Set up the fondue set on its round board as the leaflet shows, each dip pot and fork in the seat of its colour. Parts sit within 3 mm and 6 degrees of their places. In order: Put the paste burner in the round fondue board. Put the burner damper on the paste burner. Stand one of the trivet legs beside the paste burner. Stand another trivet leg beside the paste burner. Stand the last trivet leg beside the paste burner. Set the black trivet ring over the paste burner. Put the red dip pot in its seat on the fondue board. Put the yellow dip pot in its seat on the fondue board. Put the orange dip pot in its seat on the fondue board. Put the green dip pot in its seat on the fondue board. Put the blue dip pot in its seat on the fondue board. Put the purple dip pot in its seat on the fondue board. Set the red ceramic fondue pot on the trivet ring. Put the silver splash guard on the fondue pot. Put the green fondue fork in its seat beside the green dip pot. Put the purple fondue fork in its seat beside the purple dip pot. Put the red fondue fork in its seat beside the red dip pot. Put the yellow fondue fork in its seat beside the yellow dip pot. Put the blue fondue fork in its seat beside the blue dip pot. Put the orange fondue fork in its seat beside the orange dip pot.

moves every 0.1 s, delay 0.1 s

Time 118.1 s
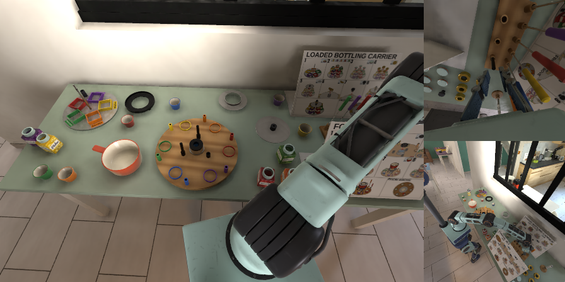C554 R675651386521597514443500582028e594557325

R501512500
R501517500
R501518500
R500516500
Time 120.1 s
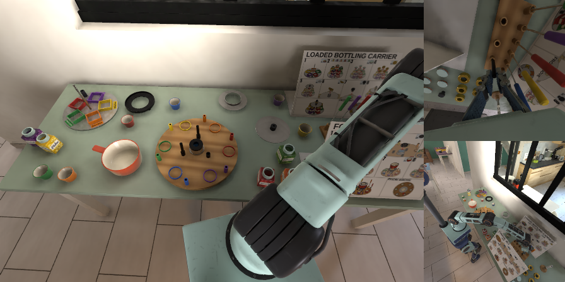C555 R673650386521597514443500582011e594555325

R451478497
R446488496499498501500
R446494497499498501500
R445498496499498501500
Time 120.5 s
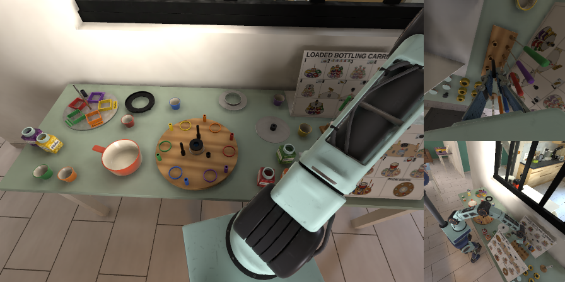C554 R652641385521597515441500581011e582534322

R445500496499498501500
R445502497
R446502497500498501500
R444502497
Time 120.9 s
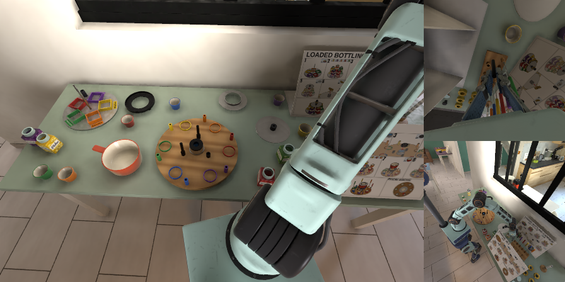C555 R628641383520597515439500579011e569522321

R445502496499498501500
R444503497499498501500
R444503497499498501500
R445502496
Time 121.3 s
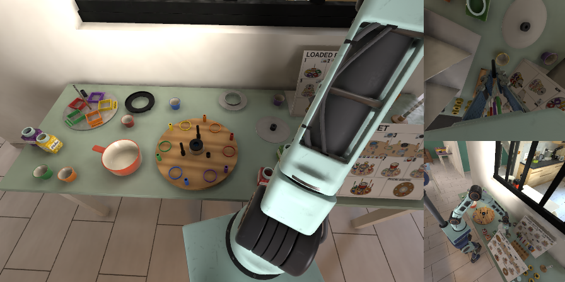C555 R604642382520597516437500577011e556514319

R444502496500498500500
R445503496500498500500
R445503496499498501500
R446503495499498501500
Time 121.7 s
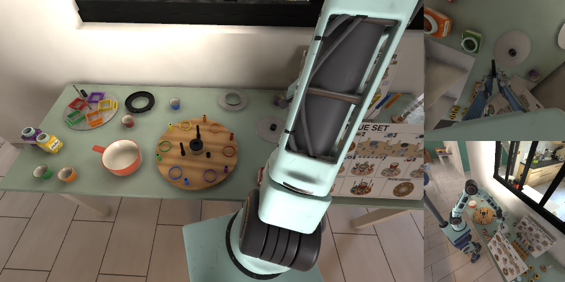C554 R580644380519597517435500576011e542509318

R444502494
R445502494500498500500
R446503493500498500500
R446503492500498501500
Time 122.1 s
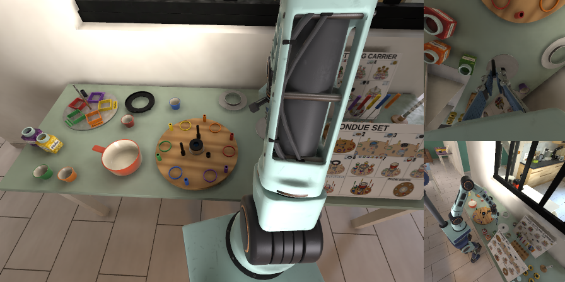C554 R556645378519597517432500574011e529507316

R444503490499498501500e476497491
R445502489e475498491
R447502488500498500500e474498490
R447503485
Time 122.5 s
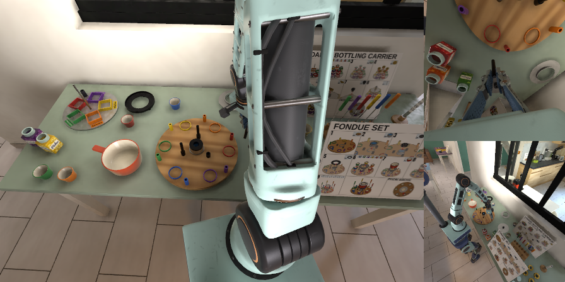C555 R532646373518597517431500572011e516506312

R448503481500498501500
R449503480
R453504479500498501500
R459505482
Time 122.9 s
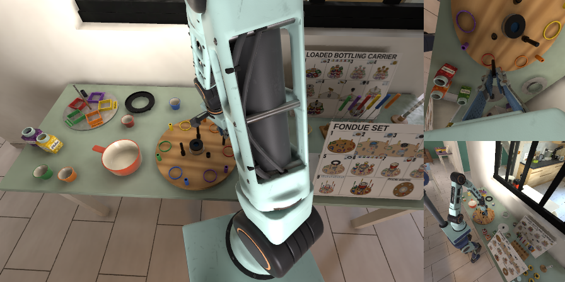C554 R508648364517597518429499570011e503505305

R467506485
R479507491499500500500
R487507495
R494504498
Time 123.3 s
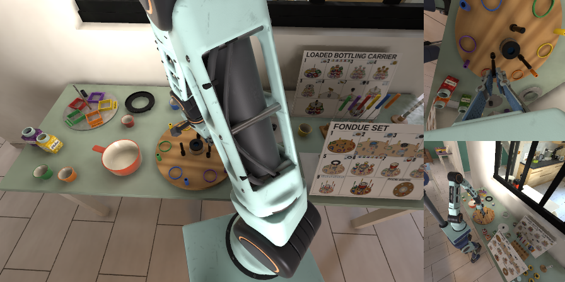C554 R498650359517597518428500570011e497506303

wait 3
R500500500
hold
hold
R500503500
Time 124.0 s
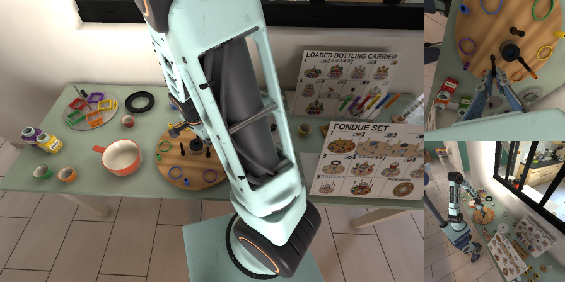C554 R497651359517597518428500570011e496507303

R500506500
R500508500
R500507500
R500506500
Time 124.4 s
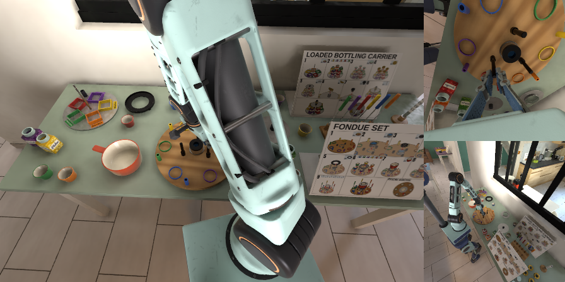C554 R497654359517597518428500570011e494508304

R500505500
R500504500
hold
hold
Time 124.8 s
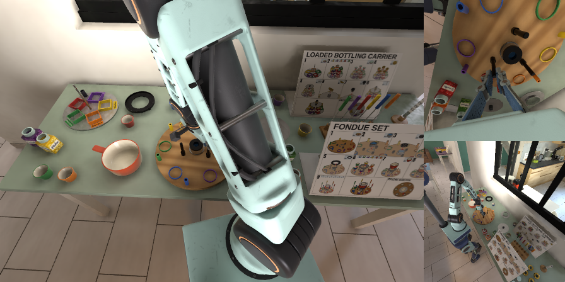C554 R497656359517597518428500570011e493510306

hold
R500504500
R500508500
R500509500501500500500
R500507499
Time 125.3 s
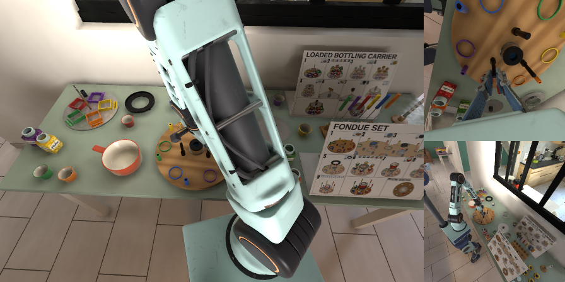C555 R497658359517597518428500570011e492511307

R500504499
R500502500500500500517
hold
hold
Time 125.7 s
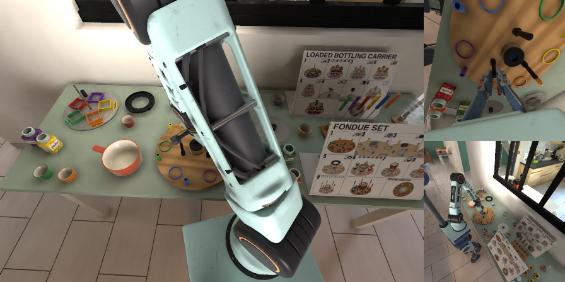C554 R497659359517597519428499570015e490512308

hold
R500499500
R500495500
R500489500
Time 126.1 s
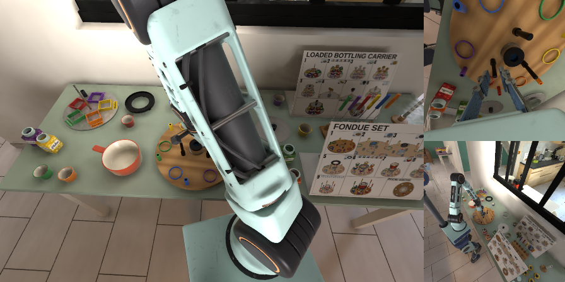C554 R497659359517597519428499570028e490512308

R500481499
R499475500500499500527
R493471503499498500500
R484472508499497501500
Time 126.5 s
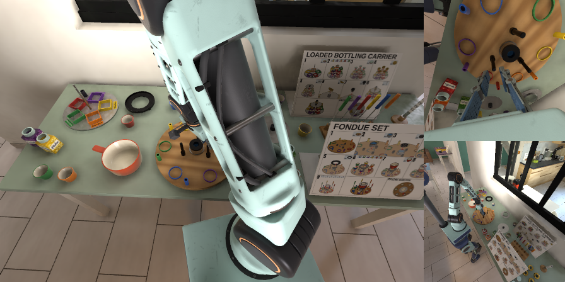C554 R496650359517597519427499569033e495507303

R469482515499494501500
R458495519498491500500
R452506522498490500500
R451512523499489501500
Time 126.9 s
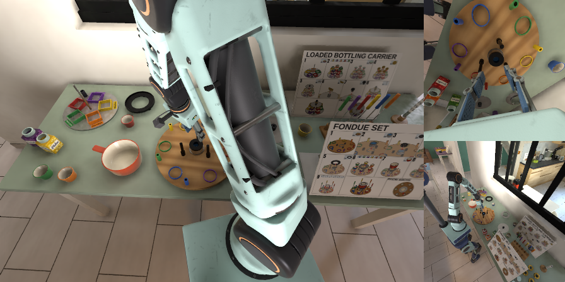C554 R482644365514597518421500561055e496506302

R452516522499489502500
R453518521499490501500
R454519521499490501500
R452520521499489502500
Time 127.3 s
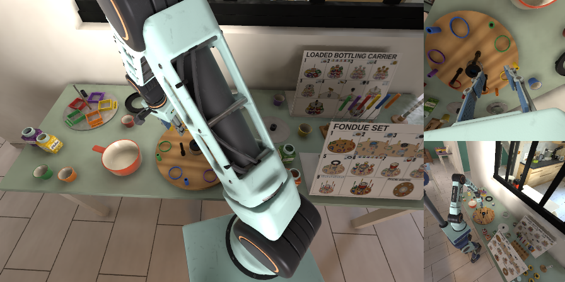C554 R460651374511598517412501548055e486516311

R455520521499489502500e486529524
R457519519499490501500
R463516517499492501500
R468513514500495501500
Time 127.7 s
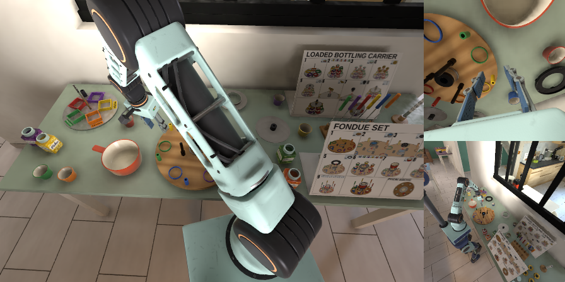C555 R441659383507598516406501534055e478529321

R479509510500497501500
R487506506
R494503503
R498501501501500501500
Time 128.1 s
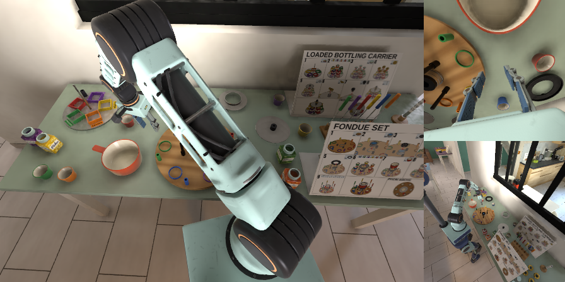C555 R433663387506599516405501531055e474537325

hold
hold
hold
B501503497
B502508493
